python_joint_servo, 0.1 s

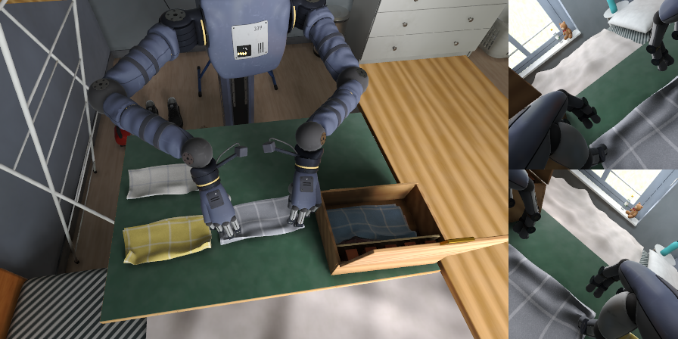R joints 86 48 -89 89 -116 55 -131, 660 -228 76, 2 11 -99, 100 3 3, 36, tips 15 21 124, 24 72 125, 6 72 126, -10 41 66, -22 39 59. L joints 76 6 -71 64 50 -65 43, 683 -60 78, 0 -12 -99, -96 28 -3, 31, tips 15 -25 124, 24 -71 125, 6 -71 125, -10 -40 65, -21 -39 59. Torso joints 578. Base. Camera 998 -274 799, -55 18 -82, 31 95 0
right.servo_j([1.494, 0.837, -1.557, 1.551, -2.025, 0.959, -2.285])
right.gripper.move(0.036)
right.move_thumb(0.015, 0.021, 0.124)
right.move_index(0.024, 0.072, 0.125)
right.move_middle(0.006, 0.072, 0.126)
right.move_ring(-0.010, 0.041, 0.066)
right.move_little(-0.022, 0.039, 0.059)
left.servo_j([1.325, 0.113, -1.237, 1.125, 0.867, -1.137, 0.742])
left.gripper.move(0.031)
left.move_thumb(0.015, -0.025, 0.124)
left.move_index(0.024, -0.071, 0.125)
left.move_middle(0.006, -0.071, 0.125)
left.move_ring(-0.010, -0.040, 0.065)
left.move_little(-0.021, -0.039, 0.059)
torso.move(0.578)
base.move(0.000, 0.000, 0.000)

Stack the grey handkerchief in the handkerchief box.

right.servo_j([1.466, 0.805, -1.564, 1.489, -2.025, 0.927, -2.307])
right.gripper.move(0.035)
right.move_ring(-0.010, 0.041, 0.065)
right.move_little(-0.021, 0.039, 0.059)
left.servo_j([1.308, 0.081, -1.238, 1.041, 0.870, -1.093, 0.702])
left.gripper.move(0.035)
left.move_thumb(0.015, -0.022, 0.124)
left.move_index(0.024, -0.072, 0.125)
left.move_middle(0.006, -0.072, 0.125)
left.move_ring(-0.010, -0.040, 0.067)
